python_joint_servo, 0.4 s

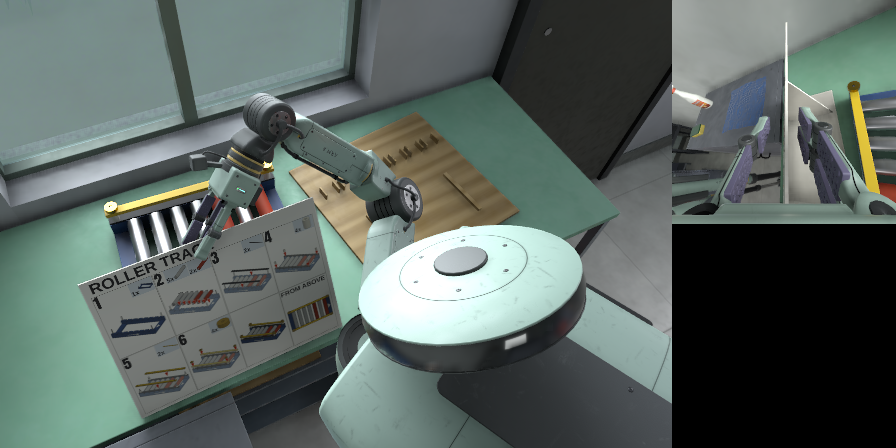R joints 65 90 -42 109 -40 90 12, 569 50 260, -3 79 -61, 79 -36 -49, 36. Torso joints 605. Base. Camera 91 360 1083, 32 -49 -81, -79 -61 5
arm.servo_j([1.141, 1.569, -0.730, 1.906, -0.692, 1.573, 0.205])
arm.gripper.move(0.036)
torso.move(0.605)
base.move(0.000, 0.000, 0.000)

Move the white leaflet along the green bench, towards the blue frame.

arm.servo_j([1.150, 1.583, -0.708, 1.858, -0.670, 1.617, 0.190])
